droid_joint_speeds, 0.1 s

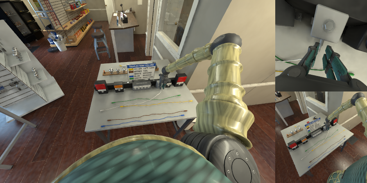R joints 116 53 16 85 -61 -41 26, 708 -623 69, 1 -1 -100, -31 -95 0, 22. Torso joints 845. Base. Camera 123 -36 842, 61 -29 -74, -43 -90 0

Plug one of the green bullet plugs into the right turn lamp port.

[0.29, 0.09, -0.28, 0.13, 0.05, 0.01, 0.70, 0.76, -0.014, 0.000, 0.000, 0.00]
